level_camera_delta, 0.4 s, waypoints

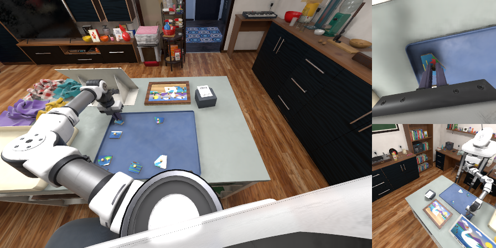R -406 575 477, 0 100 0, 100 0 8, 10. Base. Camera 611, 0 80 60, 100 0 0

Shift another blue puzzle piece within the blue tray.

R500504500501500500490 B500500500
